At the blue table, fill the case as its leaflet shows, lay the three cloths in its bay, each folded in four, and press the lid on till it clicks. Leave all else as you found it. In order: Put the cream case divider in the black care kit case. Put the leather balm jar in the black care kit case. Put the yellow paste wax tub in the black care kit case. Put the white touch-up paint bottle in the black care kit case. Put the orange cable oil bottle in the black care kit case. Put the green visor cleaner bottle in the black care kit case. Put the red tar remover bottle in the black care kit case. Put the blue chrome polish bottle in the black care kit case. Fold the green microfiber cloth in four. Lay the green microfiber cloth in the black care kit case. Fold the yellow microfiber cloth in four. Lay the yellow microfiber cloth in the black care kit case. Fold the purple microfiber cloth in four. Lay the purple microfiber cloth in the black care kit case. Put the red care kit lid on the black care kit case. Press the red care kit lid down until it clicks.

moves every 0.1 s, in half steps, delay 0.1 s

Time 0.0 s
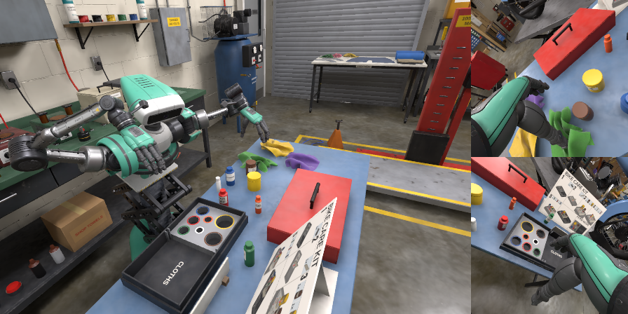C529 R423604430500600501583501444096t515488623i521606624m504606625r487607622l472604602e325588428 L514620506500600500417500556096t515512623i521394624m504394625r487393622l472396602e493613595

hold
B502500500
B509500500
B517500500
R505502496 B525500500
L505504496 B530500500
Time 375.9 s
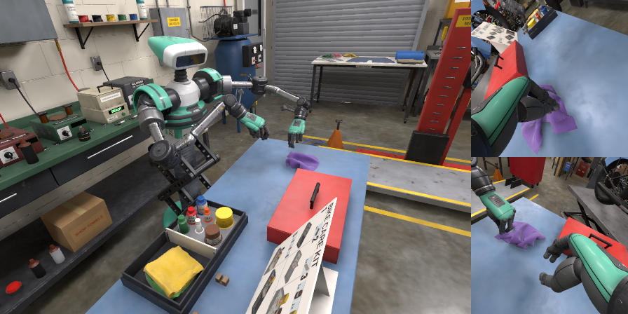C529 R519618504513594531593499464028t515525624i524568625m506569625r490540566l479539559e425614463 L566649540498600496547504588000t516450624i526453625m506451625r490457556l478458551e531590625

R485508493514504493500 L490424489500494500500r500502506l501502505
R484508491514504493500 L486424490500492500500m500499500r500502507l501502506e501466508
R483508494513504495500 L481424490500490500500t500505500i500499500m499499500r500501506l500501505e500464511
R483506494513504495500 L475426490498488501500t501503500l500501503e497470516
R485508493514504493500 L471430489496488501500r500500502e493474522
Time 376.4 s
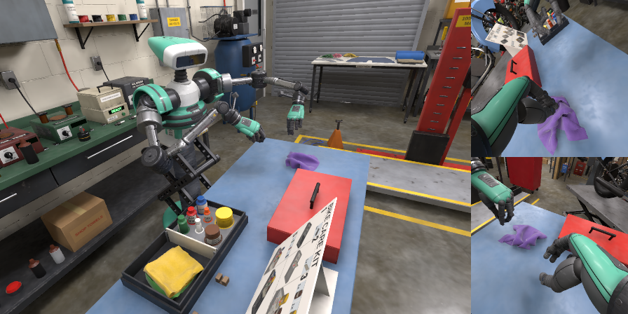C529 R515620502519589542592499460028t515525624i524568625m506569625r490540566l479539559e416619462 L563628537499600496540504592000t515453623i524451625m506450625r490459563l479460557e531582628

R485508493514504493500 L465428492496486501500t501502500
R483508494513504495500 L461432493496486501500i501497501
R483508494513504495500 L459434492496486501500t501503500
R486508490512504493500 L458432490494486502500t501502500i502497501m499499501r500500499l501499499
R485508493514504493500 L458432490496486501500t500501499r500500498
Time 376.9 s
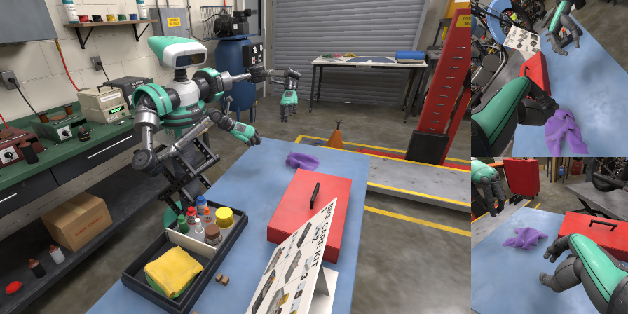C529 R511622501526581552590499456028t515525624i524568625m506569625r490540566l479539559e406622462 L553610534499600492528508596000t515454622i524451625m505450625r490459564l478461558e529576634

R485508493515504494500 L459434492496486501500l500499498
R485508493513504495500 L459432492496486501500r500500498e493472511
R485508495512504493500 L461436491496488501500t500501500m500499500r500499498l500500498e492472507
R485508495512504493500 L462440490496488501500e493476505
R487508494511504496500 L465446492496488501500e493478505
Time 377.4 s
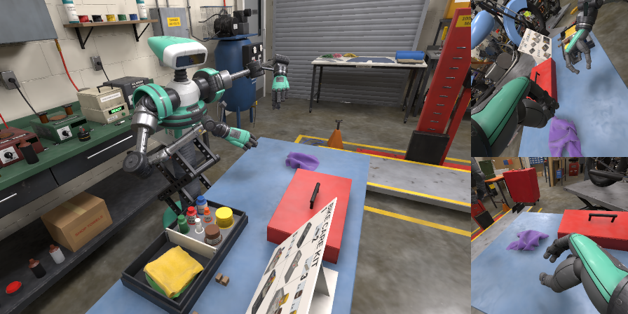C529 R508624499533573560588499453028t515525624i524568625m506569625r490540566l479539559e396625463 L542592531499599489515511598000t515455621i526450626m504450626r490459561l478460556e527569637

R490504495509502497500 L472454493496490501500
R492504496508502497500 L480466497498494501500
R495504498506502498500 L487478498498496501500
R497502499 L491486499
hold
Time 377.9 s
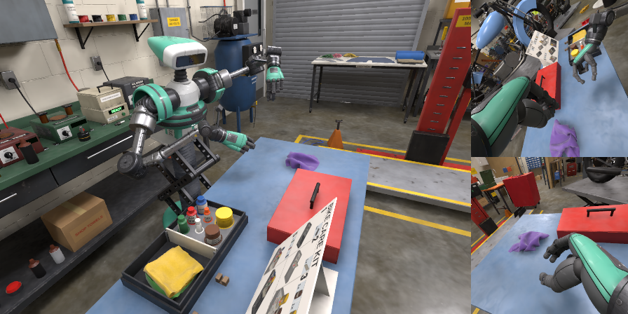C529 R505625498537567565587500451028t515525624i524568625m506569625r490540566l479539559e389626464 L536582530499599486508514599000t515455621i526450626m504449625r490459561l479460555e526565638

hold
hold
L504508501501498502500t500503501i501497501m500498501
L510518503501494502500t500513502i502488502m500489501r500501502l500500502
L517532506502492499500t500524502i502480502m500480502r500502503l500501504
L522544509502490499500t500524501i500479501m501479500r500502504
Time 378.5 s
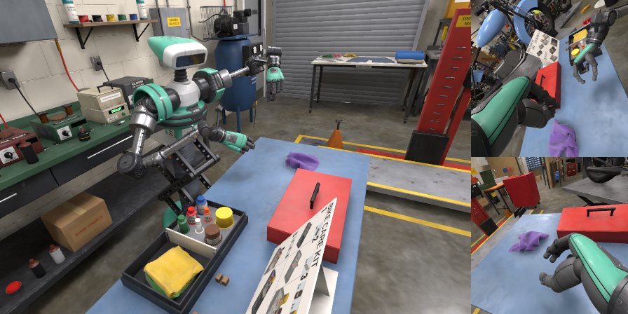C529 R505625498536567565587500451028t515525624i524568625m506569625r490540566l479539559e389626464 L537584530499599486506514599000t515458622i526447626m504447626r490459561l479460555e526566638

L529556509503488501500i499484499r500500502
L536568510503484501500t500507500i499491498r500500502e497516516
L541576513504482499500i498497498m501498499r500499501
L539576513504482499500t500500501
L539576513503484501500
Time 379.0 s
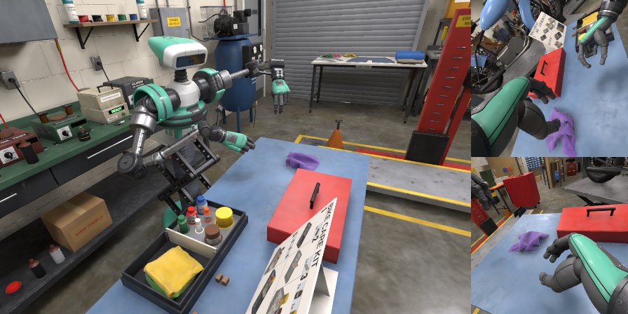C529 R505625498536567565587500451028t515525624i524568625m506569625r490540566l479539559e389626464 L545600533500599489494511599040t515481623i526426626m505426626r490460565l478461559e525570642

L541578513503482501500i499500500
L541578513504482499500t500499500i499501500m501501500
L541578513504482499500t500499500e501510502
L541578513503482501500
L539576513503482501500
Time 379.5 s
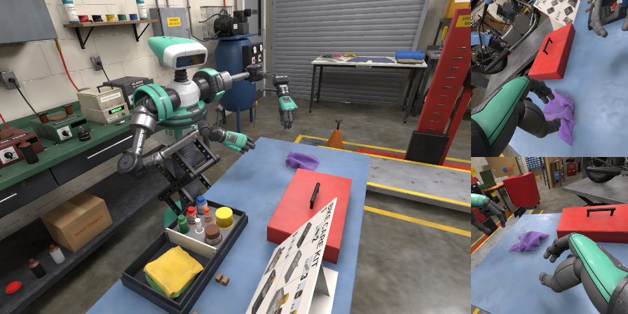C529 R505625498536567565587500451028t515525624i524568625m506569625r490540566l479539559e389626464 L556622536501600492478508597039t515481624i524426626m506426625r490460566l478461559e526576644

L539578513504482499500
L538574512504484499500
L531570508502486499500
L522566507502488499500
L515560505
